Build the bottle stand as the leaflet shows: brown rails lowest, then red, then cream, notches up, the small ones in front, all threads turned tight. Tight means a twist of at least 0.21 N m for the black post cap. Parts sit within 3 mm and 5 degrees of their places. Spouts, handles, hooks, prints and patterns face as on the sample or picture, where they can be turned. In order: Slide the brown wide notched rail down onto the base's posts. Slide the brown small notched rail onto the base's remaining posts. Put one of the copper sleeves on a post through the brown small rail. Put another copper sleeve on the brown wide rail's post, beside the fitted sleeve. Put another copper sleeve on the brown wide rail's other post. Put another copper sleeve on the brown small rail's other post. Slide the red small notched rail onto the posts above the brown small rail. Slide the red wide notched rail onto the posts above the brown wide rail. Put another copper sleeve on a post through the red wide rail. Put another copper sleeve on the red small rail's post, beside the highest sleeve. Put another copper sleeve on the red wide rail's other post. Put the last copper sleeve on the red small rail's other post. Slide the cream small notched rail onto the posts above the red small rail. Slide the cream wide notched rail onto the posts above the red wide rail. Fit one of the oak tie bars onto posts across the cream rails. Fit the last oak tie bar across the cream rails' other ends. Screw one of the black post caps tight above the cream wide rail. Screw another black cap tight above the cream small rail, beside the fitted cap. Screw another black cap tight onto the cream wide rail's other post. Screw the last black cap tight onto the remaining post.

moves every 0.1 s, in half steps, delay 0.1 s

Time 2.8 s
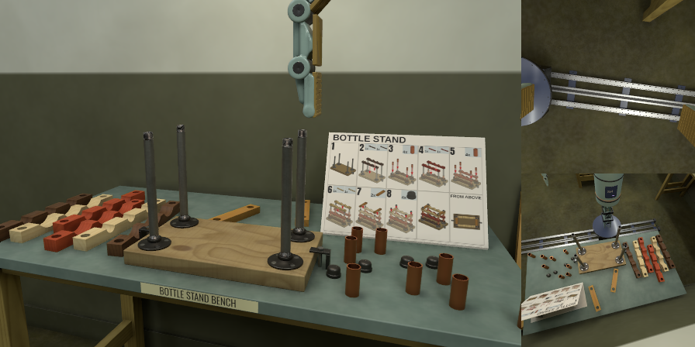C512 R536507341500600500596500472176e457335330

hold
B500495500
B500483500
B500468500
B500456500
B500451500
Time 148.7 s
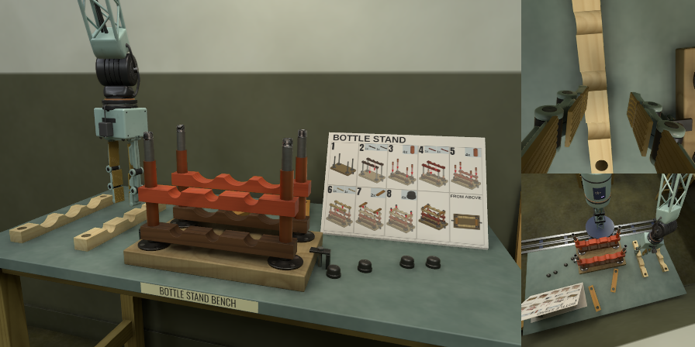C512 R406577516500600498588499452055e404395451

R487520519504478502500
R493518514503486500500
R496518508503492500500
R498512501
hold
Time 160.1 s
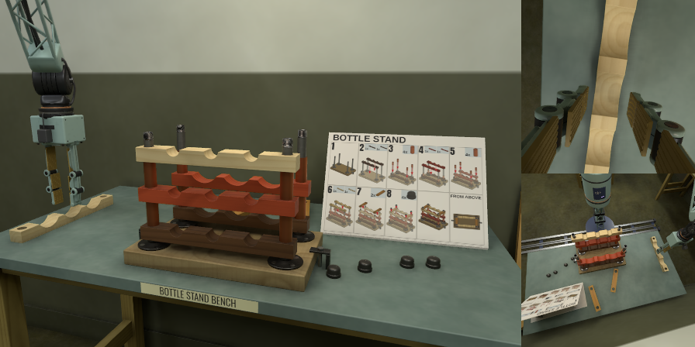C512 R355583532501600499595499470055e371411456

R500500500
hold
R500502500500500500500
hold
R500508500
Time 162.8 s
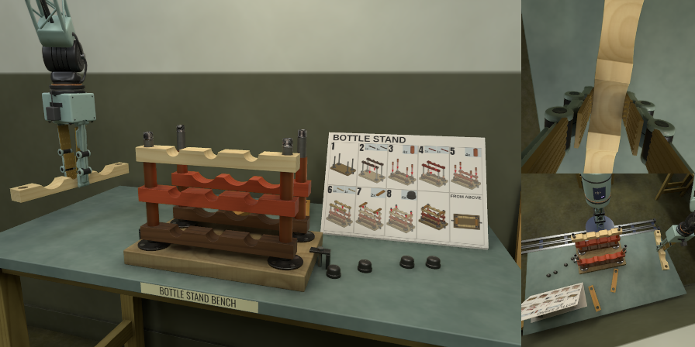C512 R370563528499600501585501448039e384389447

R585434474496536498500
R583434475497534500500
R585434474497532500500
R585434474496532498500
R583432475496530498500
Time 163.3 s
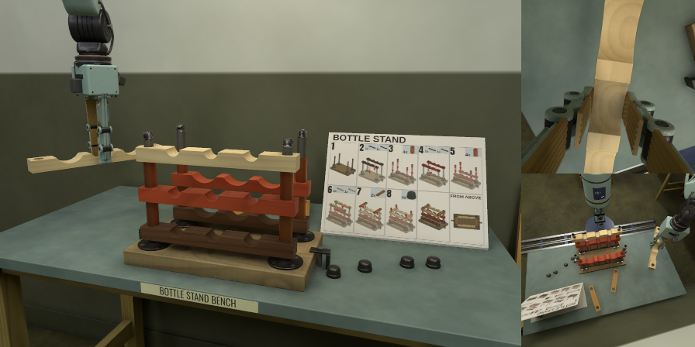C512 R392545521499600501564502423039e398374437

R582430476497526497500
R582430476497524497500
R582430476497522497500
R583430475497520500500
R583432475497520500500
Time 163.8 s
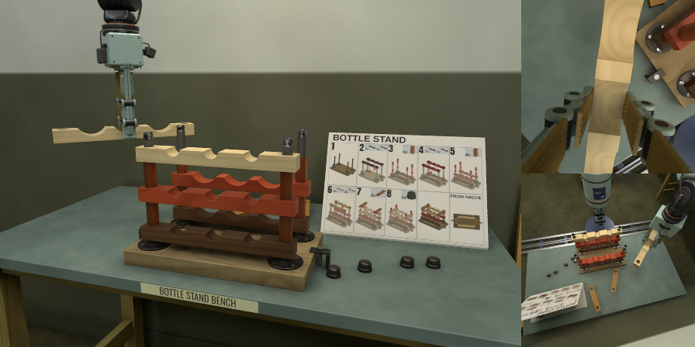C512 R412528515499600501546501411039e408363428

R589440473499522498500
R594450472497524497500
R598462471499526498500
R601472471499528498500
R602482470499530498500
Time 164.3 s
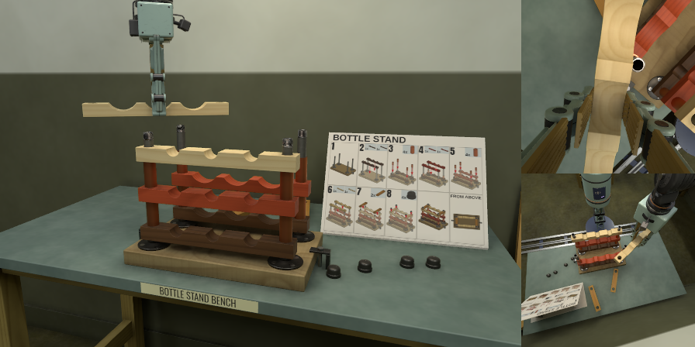C512 R439513506498600501523501403039e425353415

R604488469497532497500
R604496469497532497500
R604502469499532498500
R602506470499532498500
R598508471500532497500
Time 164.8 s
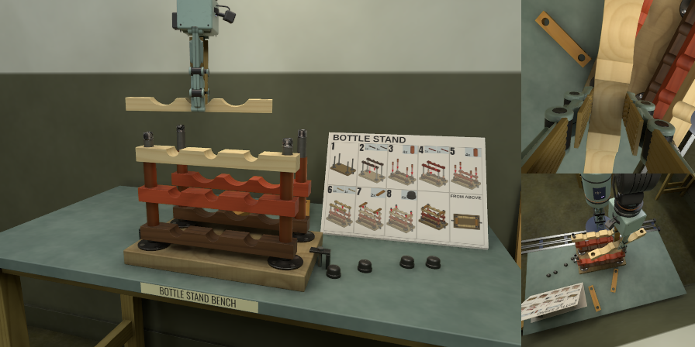C512 R465511499498600500495500400039e437352411

R585512474499528496500
R567514478499520496500
R542516488499512496500
R522514495500506497500
R507508499
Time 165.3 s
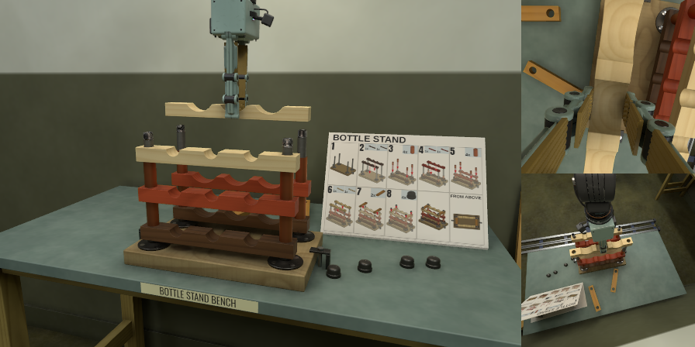C512 R485514492498600500473500404039e448355409

hold
hold
hold
R500514500
R499526498
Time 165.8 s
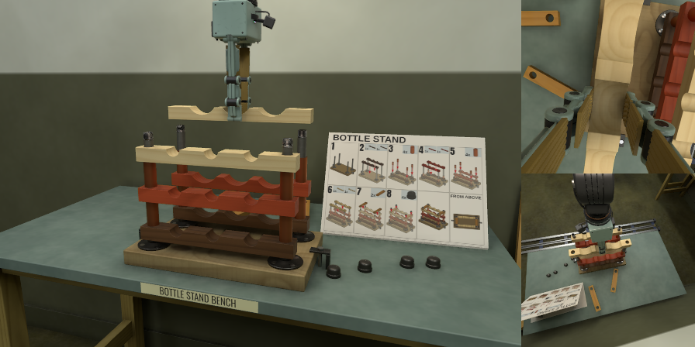C512 R486516492500600500472500404039e449356410

R500526500500502500500
R500514500
hold
hold
hold
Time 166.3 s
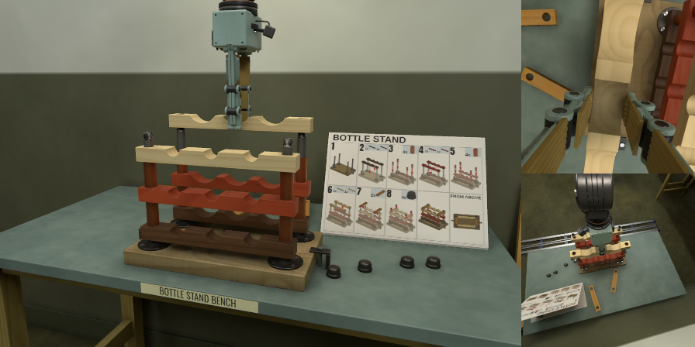C512 R486521492499600500471500404039e450357412

hold
R500500500
hold
R500500500
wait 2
R499510498
R499522498
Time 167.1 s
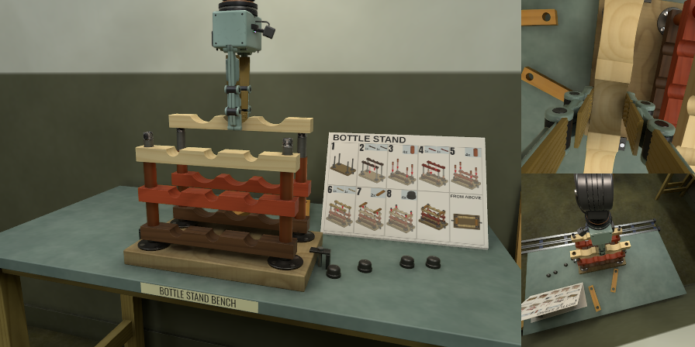C512 R486521492499600500471500404039e450358412

R498540501
R501550502
R501550502
R500540500
R499526498
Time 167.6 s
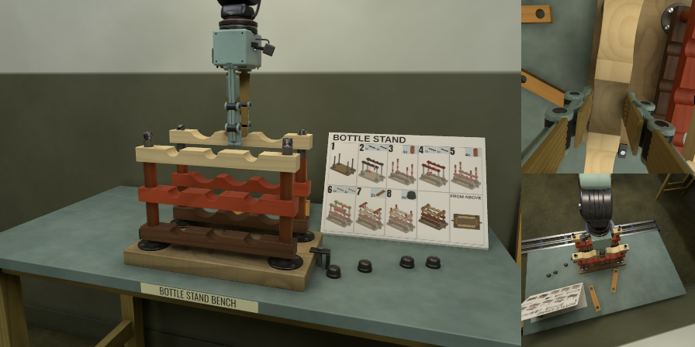C512 R486532492499600500472499404040e452363417

R500516500502500499515
R500506500
hold
hold
hold
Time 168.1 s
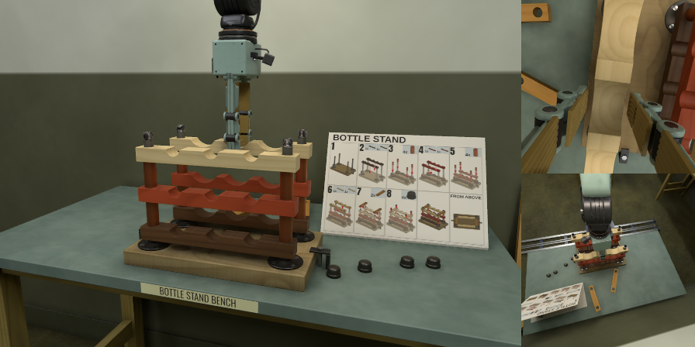C512 R486536492500600500471500404055e453365419

hold
hold
R500484500
R500466500
R498438504500496500500
R499424514498492501500
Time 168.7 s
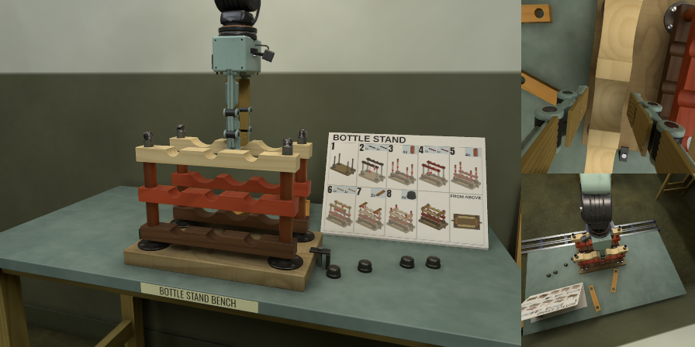C512 R486531492500600501472500404055e451361415

R496430532498482501500
R492448553498472501500
R490472566500466500500
R491492570500462500500
R491516565500460500500
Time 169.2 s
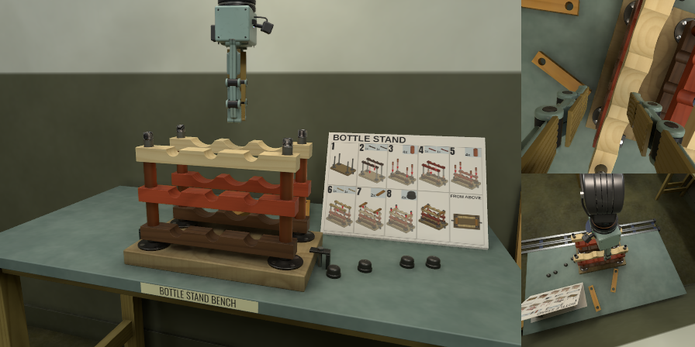C512 R484517504499600500495500400055e448362418

R492538559500462500500
R492558550502462499500
R492574543504462499500
R494592536504462499500
R496602532503462500500
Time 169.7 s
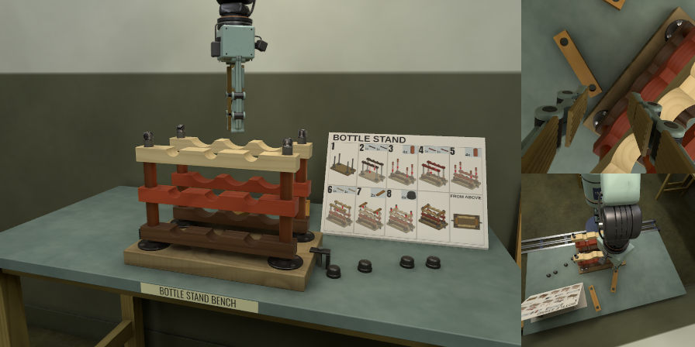C512 R482528517500600498527499404055e448374429

R496610532503462500500
R494610531504464499500
R493610532504466499500
R494608534504466499500
R495608538504466499500
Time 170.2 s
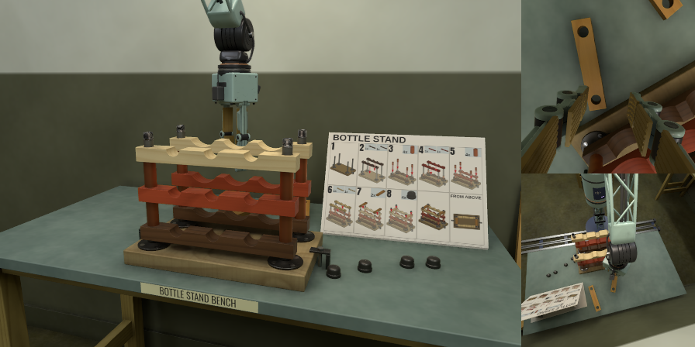C512 R481556526499600498559499419055e451395443

R493602542504468499500
R495592538504476499500
R497580528504484499500
R497556515504492499500
R498536507504496499500
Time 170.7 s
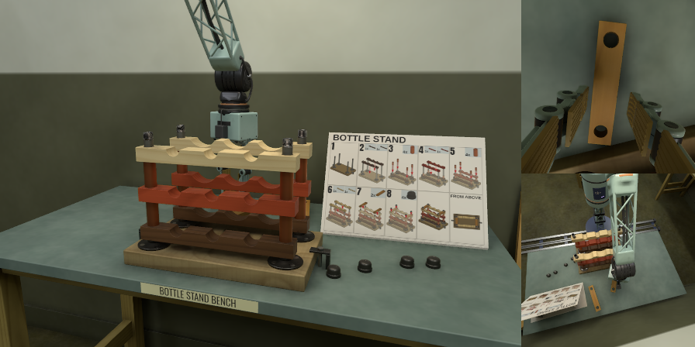C512 R480582535499600498577499437055e452418454

R498516501
R500504500
hold
hold
R500512500
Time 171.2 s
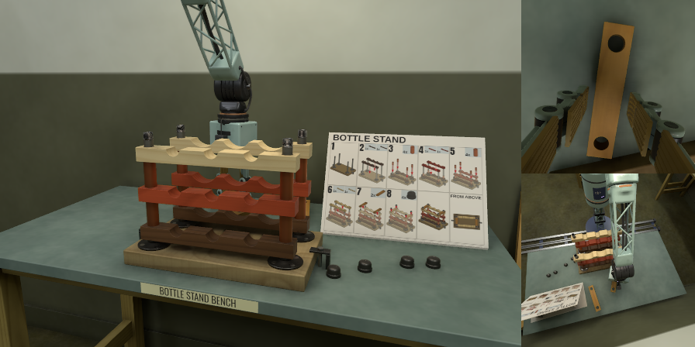C512 R479586536500600500579500438055e452421455

R500524500
R500536500
R500538500
R500530500
R500518500502500499474
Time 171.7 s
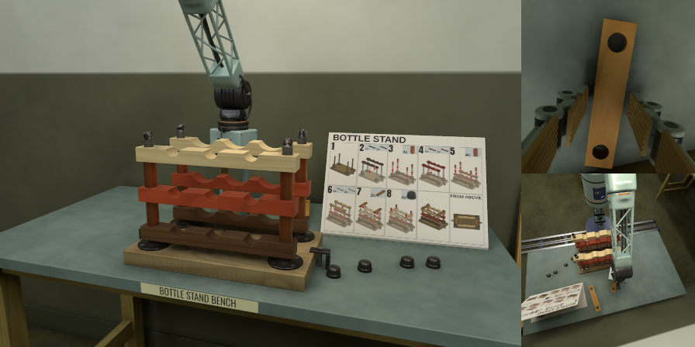C512 R479593536500600499578500438055e452426457

R500508500
R500506500
hold
hold
hold
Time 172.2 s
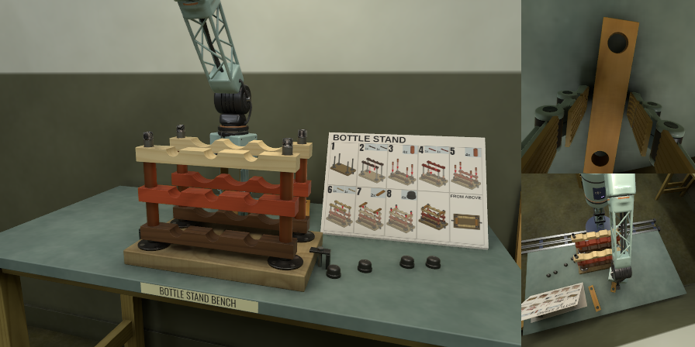C512 R479595536500600500579500438055e453428457

hold
hold
R500490500
R500470500
R500434500
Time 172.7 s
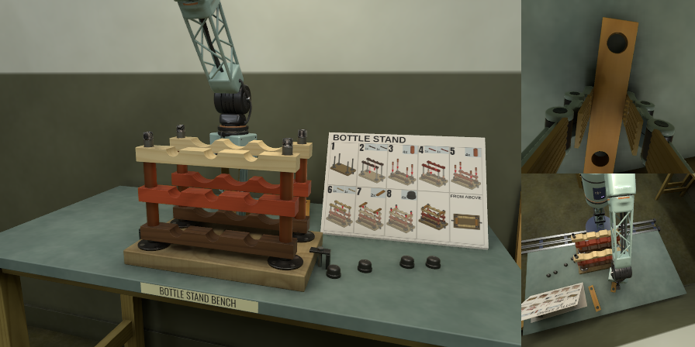C512 R480594536500600500578500438039e452425456

R500406500
R499392498
R499388498
R497388497
R497386497
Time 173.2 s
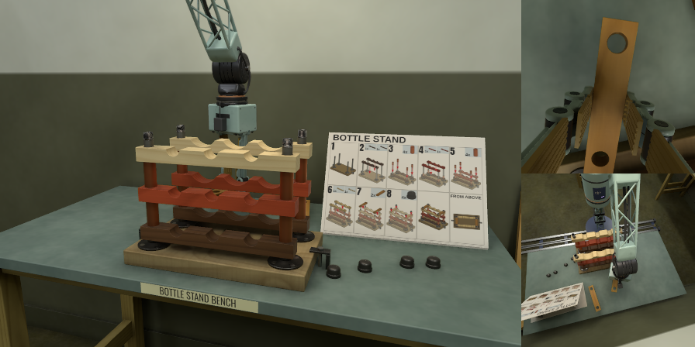C512 R479571536501600501578500438039e450409451

R499388498497498503500
R497386497
R495388494498498501500
R490390488497496500500
R484392477497494500500
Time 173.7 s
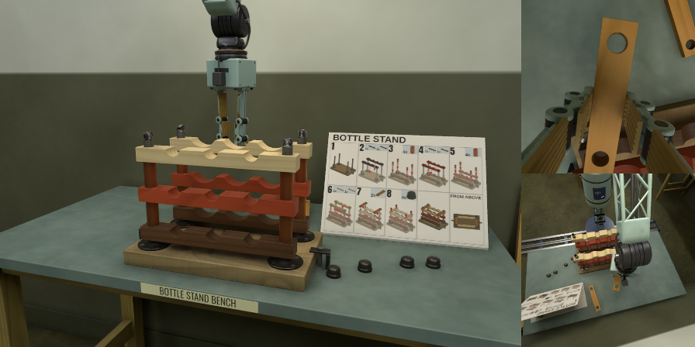C512 R478541535500600501579501439039e447390441

R478398467498492501500
R464414447498486501500
R451434431496482501500
R442458421496480501500
R439474413496480501500
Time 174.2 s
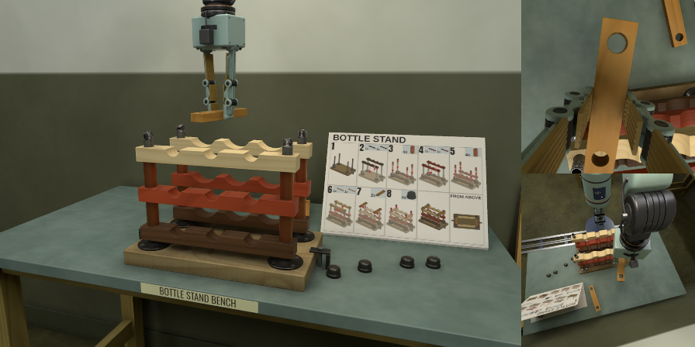C512 R470516523501600502585500448039e440368427

R435484409496480501500
R435488409494482502500
R436494410494484502500
R439502413494484502500
R445508421495486504500
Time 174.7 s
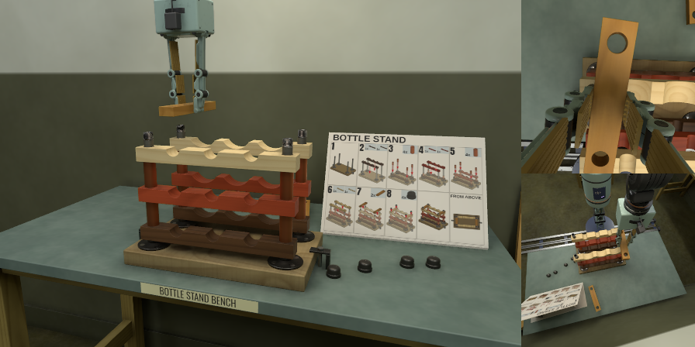C512 R453512500501600502593500464039e429350411

R456514438497490503500
R474518462
R486520483496498501500
R496514495
hold
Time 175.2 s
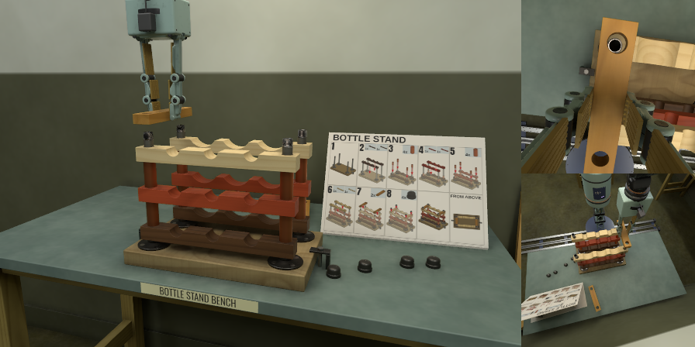C512 R443515485501600501596500471039e424345405

R502498499
hold
R500502500
R500514500
R500524500
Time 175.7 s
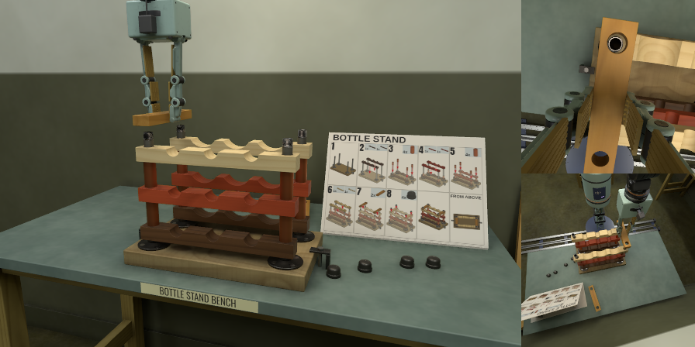C512 R443516485500600500596500471039e425346406

R500524500
R500516500
hold
R500502500
hold
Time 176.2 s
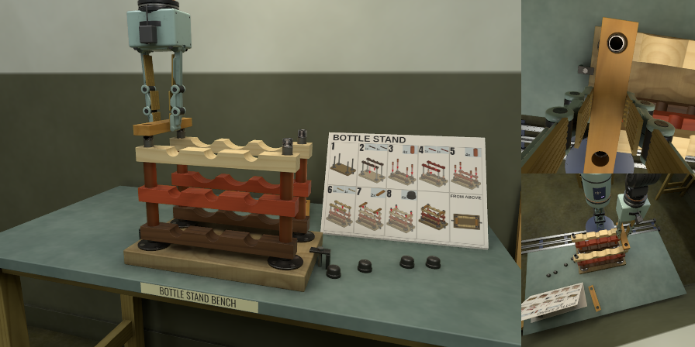C512 R443521485500600500596500471039e425348409

hold
R500508500
R500516500
R500526500
R500528500
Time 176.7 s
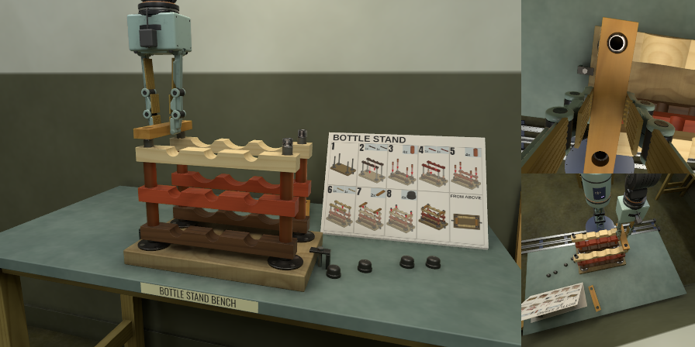C512 R443524485500600500596500471039e425349410

R500524500
R500514500500500500516
R500506500
R500502500
hold
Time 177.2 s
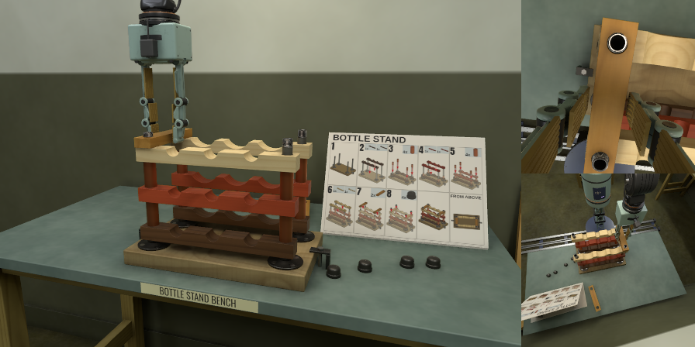C512 R443528485500600500596500471055e426352413

hold
hold
R500486500
R500470500
R507456505
R519450513
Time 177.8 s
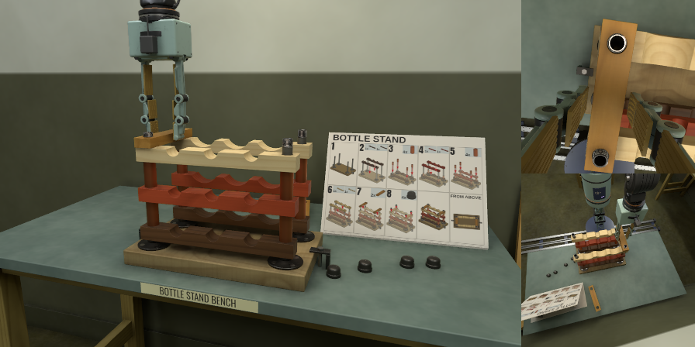C512 R443525485500600500596500471055e426350411

R543454530
R564464546500498500500
R580486559
R584508560500498500500
R584530560500496500500
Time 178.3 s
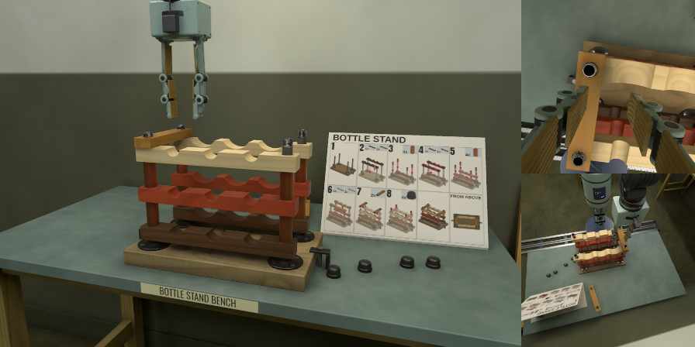C512 R456514494500600500596500472055e432351411

R580544559502496499500
R577552556503496497500
R575558552503496497500
R575564552503494497500
R572566552505494496500
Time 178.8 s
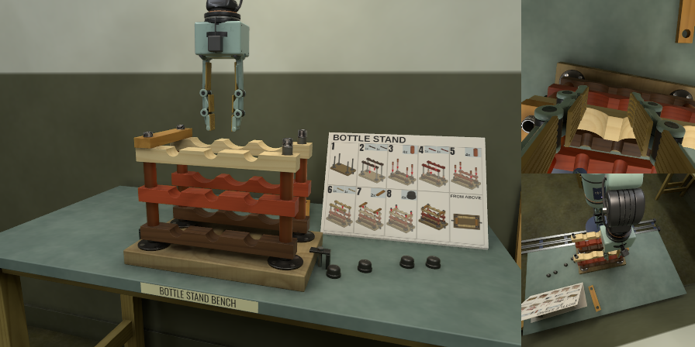C512 R479527511499600498597501477055e448372427

R571566551505496496500
R569568549503496497500
R571568551503494497500
R571568551
R571568551506496498500
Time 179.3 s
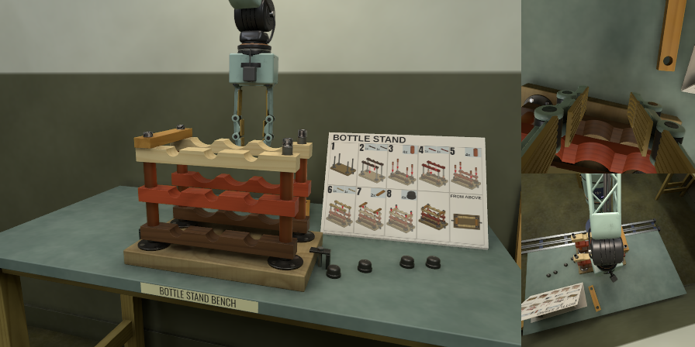C512 R496543523499600498598501481055e458390437

R571570551506496498500
R572568549505496496500
R571568551505496496500
R569570552
R568572550505498496500
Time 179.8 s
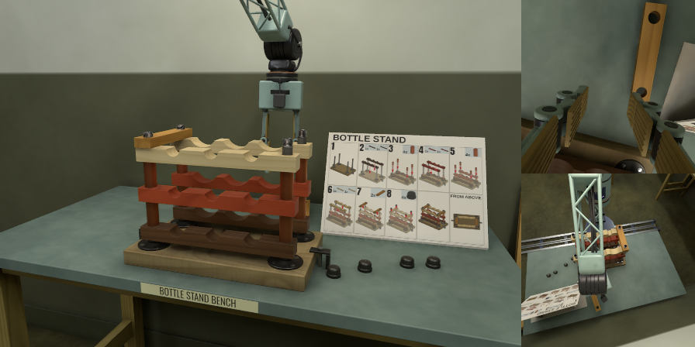C512 R515560537498600498599501485055e470418446

R563572544505498496500
R556574539505498496500
R544572534
R532568526505498496500
R518552516
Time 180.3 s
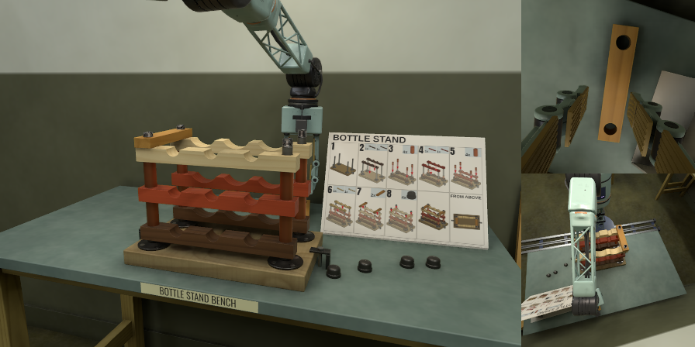C512 R531578548499600498599501487055e479453452

R509536508
R504516505
hold
R500502500
hold
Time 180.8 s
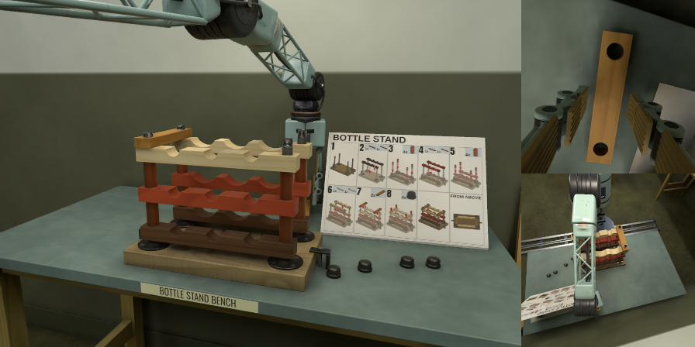C512 R533586550500600499599500487055e480463452

hold
R500508500
R500520500
R500534500
R500540500
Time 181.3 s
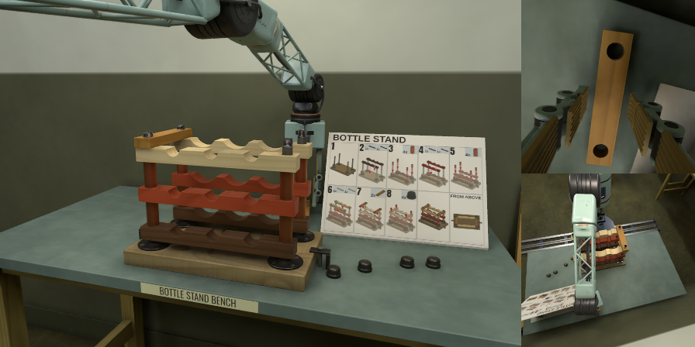C512 R533588550500600500599500487055e480464452

R500532500
R501522502501500502474
R501510502
R502506499
hold
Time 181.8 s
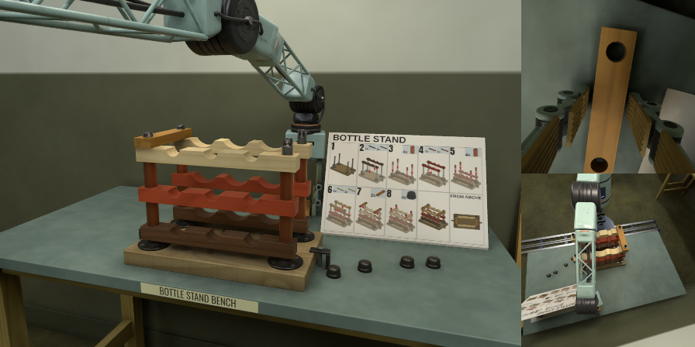C512 R533595550500600500599500487047e480471452

hold
hold
hold
R497490500
R497472500
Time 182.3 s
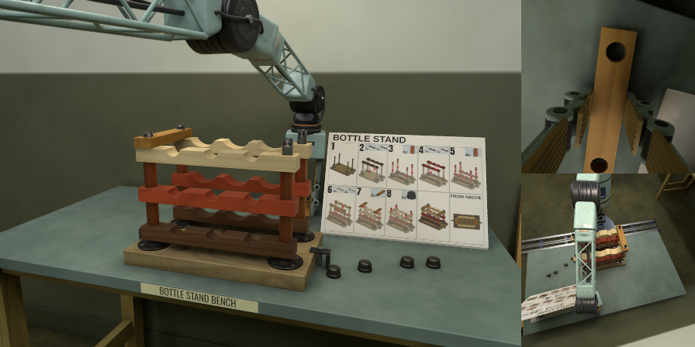C512 R533595550500600500599500487039e481470452

R500438497500502500500
R501412492500504500500
R497396481
R494394471497504500500
R493398464496504501500
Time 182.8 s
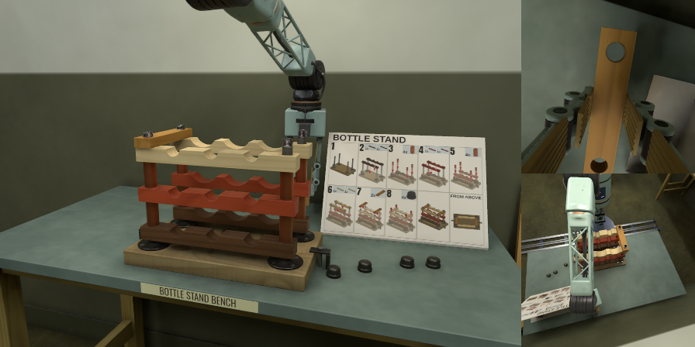C512 R533576547501600502599500485039e480450451

R492398460
R494400458497502503500
R492398460
R491398458
R493400457
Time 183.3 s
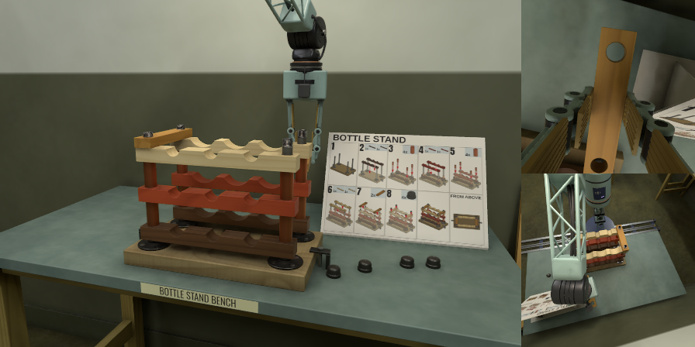C512 R531546535501600502599500483039e477412440

R492402452
R491406448495502504500
R490412441
R491416432496504501500
R489428421496504501500
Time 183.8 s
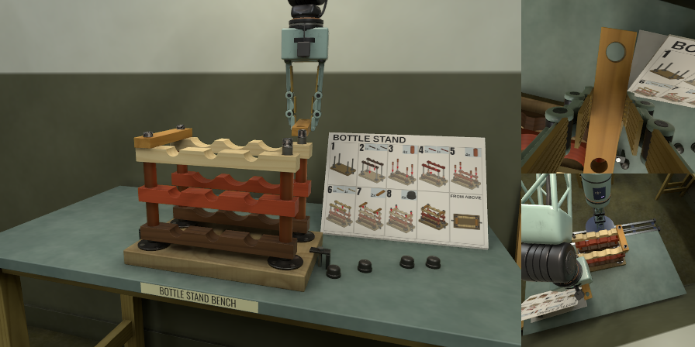C512 R529523522500600502598500482039e474391430

R485438413496504501500
R485456406497504503500
R484472399495504504500
R484492393495506504500
R483504395494506502500
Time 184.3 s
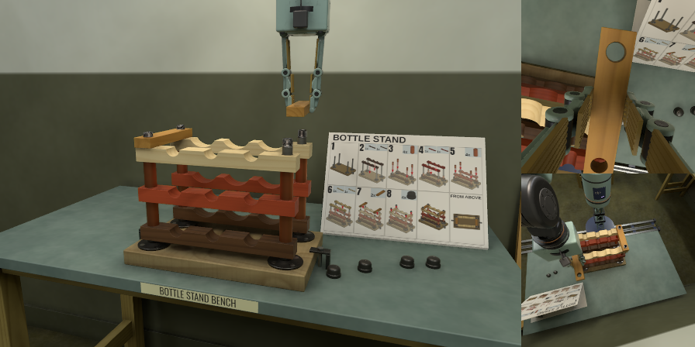C512 R525511497501600502598500478039e469367412

R483510395496506501500
R484514399496506501500
R485514413
R489514431494504502500
R493512454
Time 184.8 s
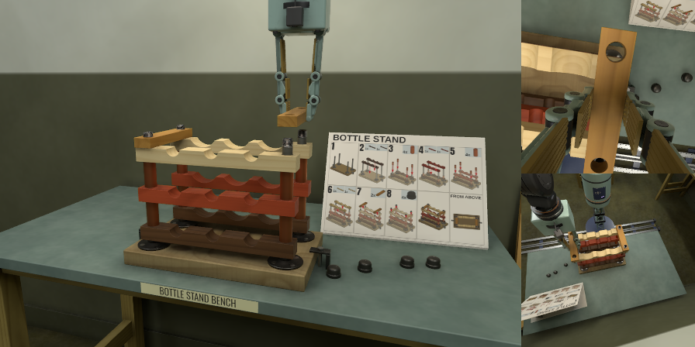C512 R520514470501600502596500473039e466353397

R497512474
hold
hold
R500500500
hold
